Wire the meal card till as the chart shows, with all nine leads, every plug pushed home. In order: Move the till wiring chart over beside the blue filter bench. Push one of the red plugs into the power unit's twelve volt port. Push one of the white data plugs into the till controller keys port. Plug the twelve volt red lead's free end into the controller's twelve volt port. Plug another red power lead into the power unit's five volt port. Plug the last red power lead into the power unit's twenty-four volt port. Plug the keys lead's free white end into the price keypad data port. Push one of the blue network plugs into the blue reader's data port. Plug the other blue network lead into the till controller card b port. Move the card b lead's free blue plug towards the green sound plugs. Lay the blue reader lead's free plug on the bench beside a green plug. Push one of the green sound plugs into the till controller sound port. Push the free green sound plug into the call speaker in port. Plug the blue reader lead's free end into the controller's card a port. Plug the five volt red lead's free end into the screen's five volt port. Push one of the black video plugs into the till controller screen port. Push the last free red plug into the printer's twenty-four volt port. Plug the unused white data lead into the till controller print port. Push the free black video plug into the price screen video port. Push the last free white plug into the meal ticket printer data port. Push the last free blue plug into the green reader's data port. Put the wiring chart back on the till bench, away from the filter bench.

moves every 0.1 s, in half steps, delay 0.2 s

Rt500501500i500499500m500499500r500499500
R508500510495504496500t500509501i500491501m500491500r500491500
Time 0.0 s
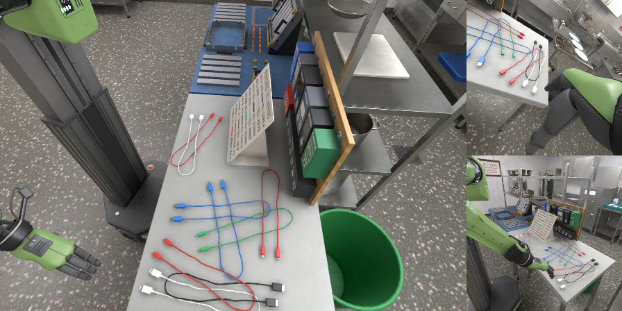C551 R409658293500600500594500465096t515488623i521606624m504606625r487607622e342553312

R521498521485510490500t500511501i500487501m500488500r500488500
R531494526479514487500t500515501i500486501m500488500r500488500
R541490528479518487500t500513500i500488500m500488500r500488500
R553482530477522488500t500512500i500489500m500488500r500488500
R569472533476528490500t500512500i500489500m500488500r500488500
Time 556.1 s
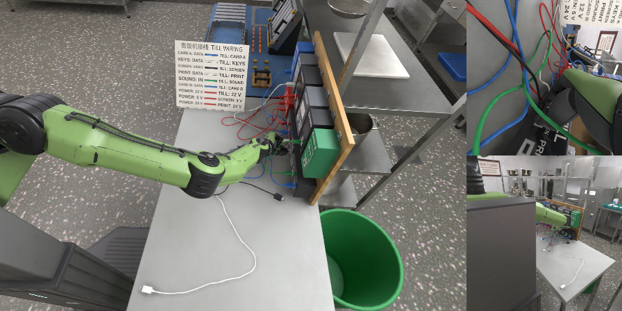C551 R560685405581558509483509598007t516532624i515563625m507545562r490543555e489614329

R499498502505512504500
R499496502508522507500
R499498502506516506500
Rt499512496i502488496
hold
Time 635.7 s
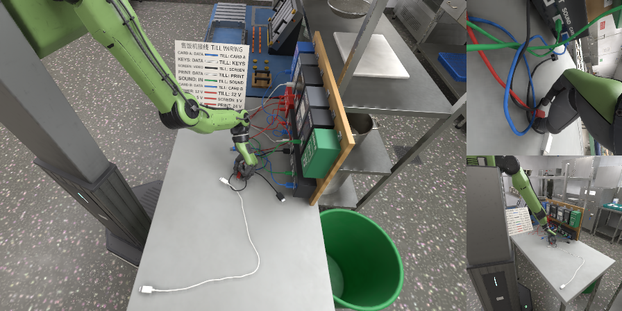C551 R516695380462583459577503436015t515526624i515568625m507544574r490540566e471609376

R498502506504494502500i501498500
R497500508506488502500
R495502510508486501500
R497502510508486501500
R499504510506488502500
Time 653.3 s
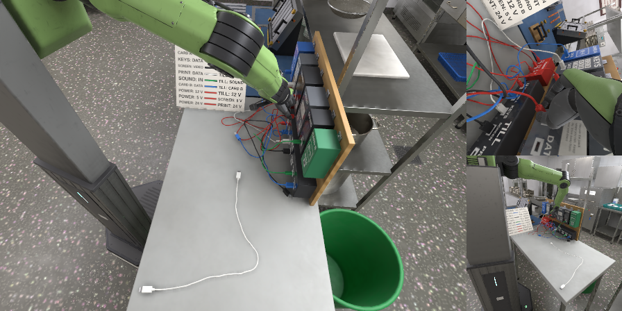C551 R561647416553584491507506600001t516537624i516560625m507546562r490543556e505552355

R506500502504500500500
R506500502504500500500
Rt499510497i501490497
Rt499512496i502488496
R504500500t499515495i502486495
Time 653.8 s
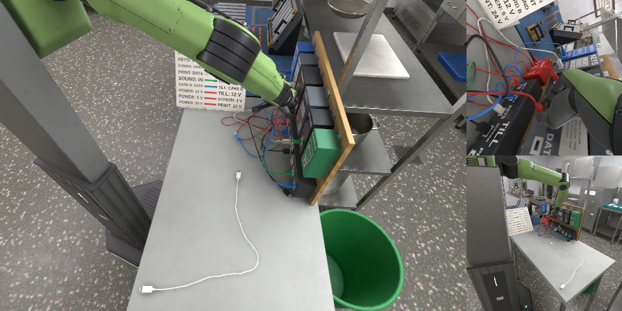C551 R562647416553584494507503600001t517537624i516560625m507546562r490543556e504554354

Rt500517494i503483494
Rt500518493i504481493
Rt500520491i504479491
hold
hold
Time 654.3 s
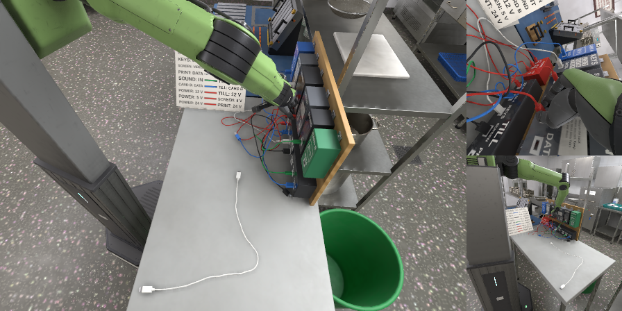C551 R562647416553584493507503600000t517538623i518560625m507546562r490543556e504554354

R504500500500500498500
R508500499502500498500
R510500497
R512502497502500498500
R514502497
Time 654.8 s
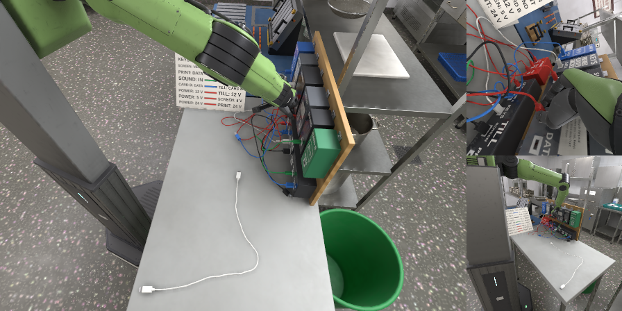C551 R563647416554584494507502600000t517538623i517560625m507546562r490543556e504554354

R514502495
R514502495500502498500
hold
hold
R514502495500500498500t499523490i503476489
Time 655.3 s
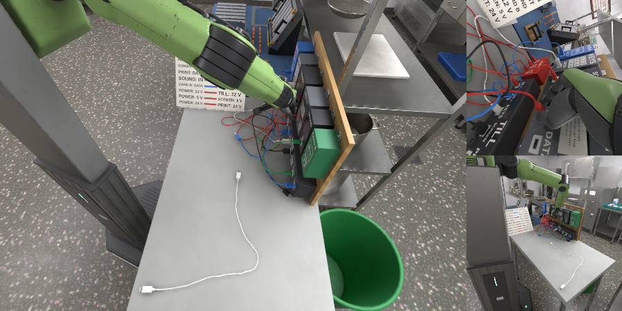C551 R563647416555584495507501600000t518538623i517560625m507546562r490543556e503556353

R518504493t500526488i504473487
R519504491500502498500t500527487i505472486
R521504488500502498500
R517504491
hold
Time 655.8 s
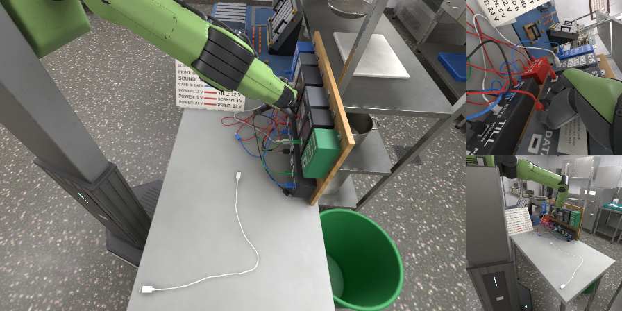C551 R564647416555583496507500600000t518539623i516560625m507546562r490543556e503557353

hold
R519504491500502498500
R521504490502502496500
R523504490
R525506490500504496500
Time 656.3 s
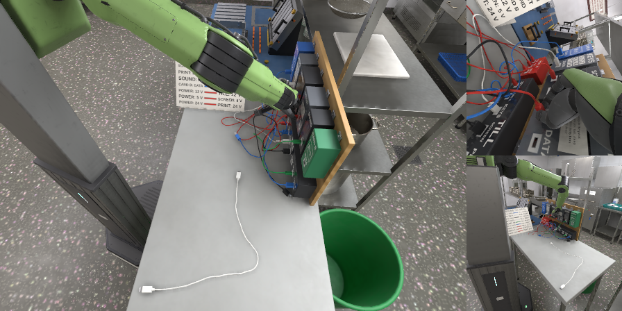C551 R564647416556583498506499600000t518538623i516560624m507546562r490543556e502558353

hold
R519504491t500521491i504479491
R504504498494502502500t500507498i501492498
R490502505492502505500t500499500i500501500
R488502505t500498500i499502500
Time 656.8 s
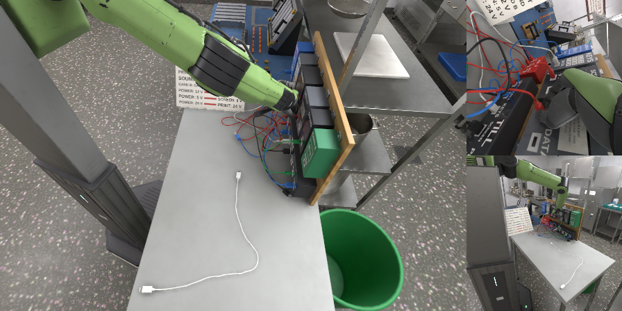C551 R565647416557582497507498600000t519538623i517560625m507546562r490543556e501560352

Rt501498500i500503500
hold
hold
R494490502494502502500t500500499i500499500
R490484507488504505500t500500499
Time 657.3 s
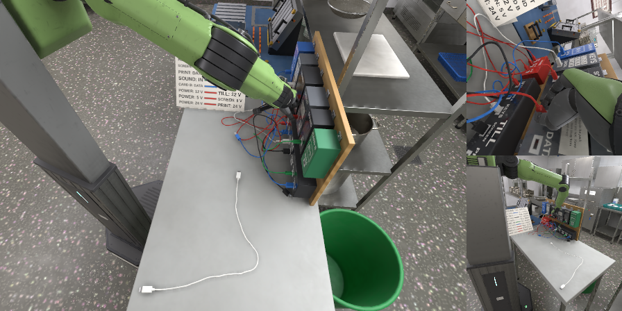C551 R563647416555583495508501600005t519534624i516563625m507546562r490543556e503556353

R483480509482512497500
R469476510477520486500
R444470508476524476500t499497501i500501500m500500502r500499503
R422464500478524472500t497496501i499502500m500499507r500499505
R421470486482520479500t497495501m500497507r500499505
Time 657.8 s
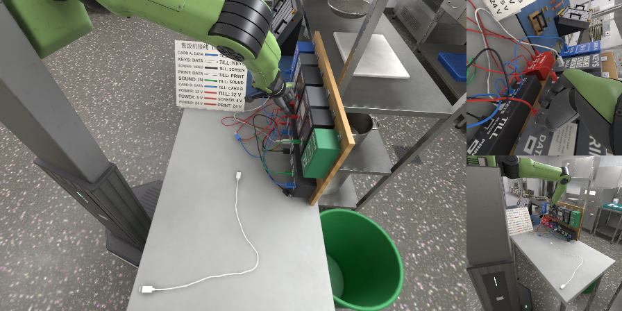C551 R556641418559576473522517596005t519534623i516562625m507546562r490543557e509543361

R430486475487514491500m499499504r500499505
R436494473490510497500t499498501i500501501m499500502r500499505e510484521
R438494470490508497500t499496501i500504501m500500502r500499504e510484525
R440494470490506497500t499496500i500504500m500500502e500502498
R442494470492506499500m500500502e483528461
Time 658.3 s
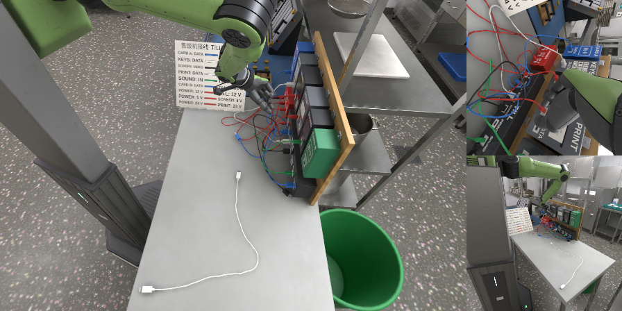C551 R537636412562565457536525590012t515528624i515566626m506543569r490541565e511540365

R445496468494510502500t500498500m500500502e476536452
R447500466498512504500m500500502e481526465
R454514469503514508500m500500502e482524467
R458528475509516513500m500500502e477526466
R460534475511516515500e473528462
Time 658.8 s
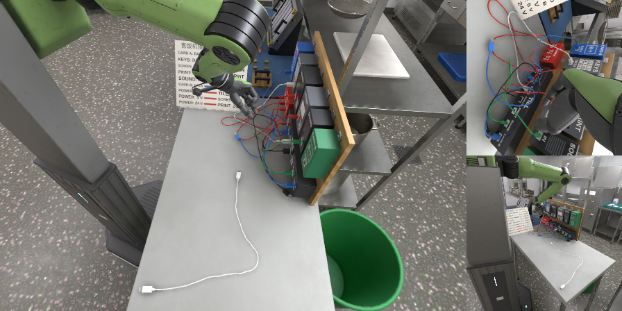C551 R522636403556566449543529585017t515524624i515569625m506543573r490540566e507547356

R460534471509516515500e471528460
R460536469509516515500e467530458
R462538471509516515500
R462538473507516516500
R464536473507514514500
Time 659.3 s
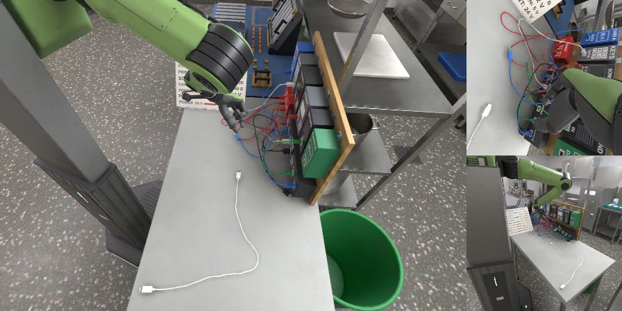C551 R511646396538577449552528581017t515524625i515569625m507543574r490540566e498555345

R476524480505510510500
R491510491
hold
hold
hold
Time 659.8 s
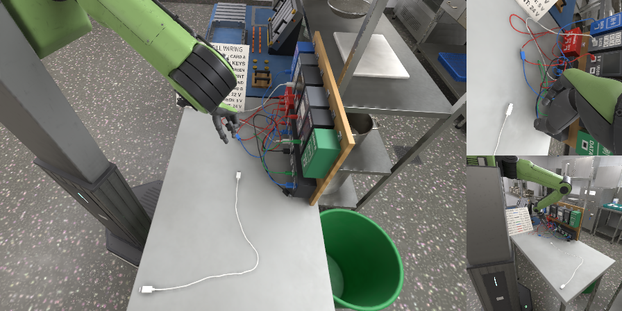C551 R505652392528581449556530578017t515524625i515569625m507543574r490540566e494559341

hold
hold
R500498500
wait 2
R505512512502486506500i500501500
R510524521507472512500
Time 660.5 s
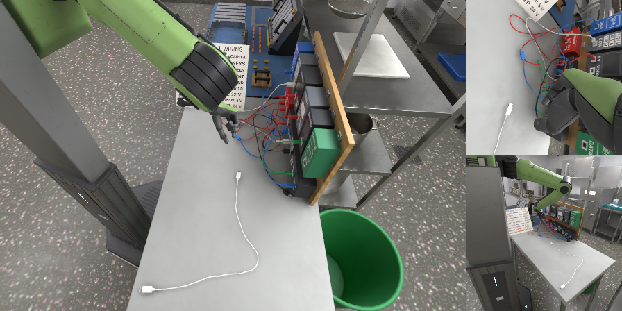C551 R505652392528581449556530578017t515524625i515569625m507543574r490540566e494558341

R512528523507468514500
R512528523509468513500
R510524523509470513500
R507520520509470513500
R507518518509470513500
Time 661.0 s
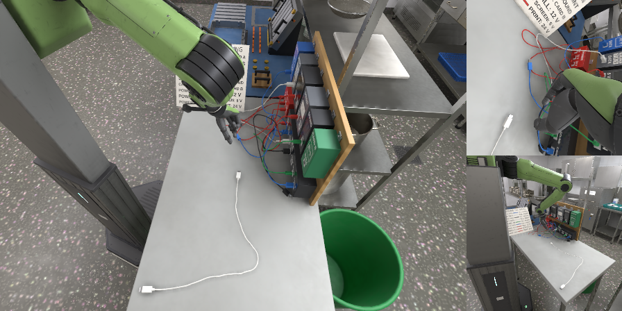C551 R508657397531586460534530589017t515524625i515570625m506543574r490540566e497555343

R507516518509472513500
R505512516511472513500
R505510514511472511500
R505506512513472511500
R503504510513472511500
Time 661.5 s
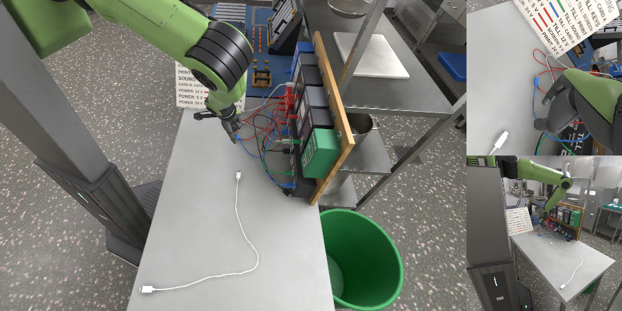C551 R510662402529593476505524597017t515524625i515570625m506543574r490540566e500552347

R505500510513474511500
R505498508515474511500
R504496506517474511500
R504492504517474511500
R504488502517474509500
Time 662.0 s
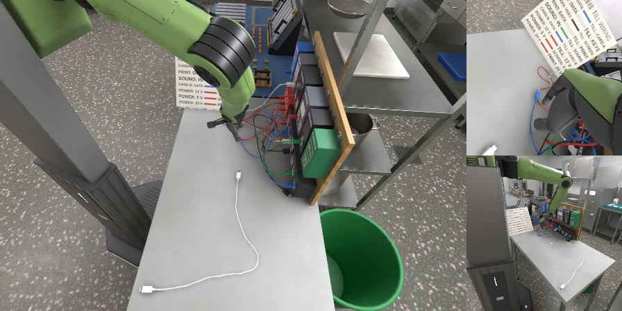C551 R511663406522597497475509596017t515524625i515570625m506543574r490540566e501551348

R506486500519476509500
R506482498521476509500
R506480496523476508500
R506476494523478506500
R506472494525480506500
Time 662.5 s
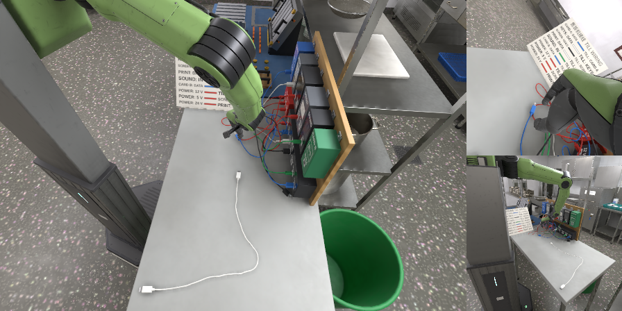C551 R512660406513598516455492589017t515524625i515570625m506543574r490540566e501552348

R505468492525480506500
R503468490526480504500
R503466490526480504500
R503462490526482504500
R506458494526482502500
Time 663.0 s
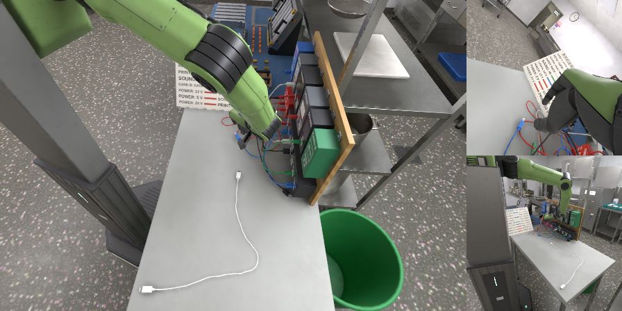C551 R513651405502591542438468571017t515524625i515570625m506543574r490540566e500554347

R504460496524484500500
R500474498514490501500
hold
hold
hold
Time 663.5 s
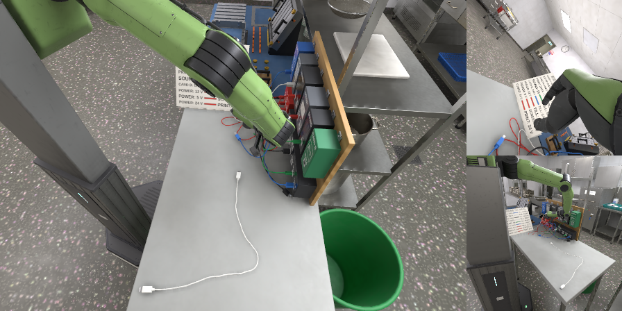C551 R514642404493581558430455555017t515524625i515570625m506543574r490540566e499556347

B497500502
R500500500 B489500508
B478500517
B467499527
R496498494 B457499535
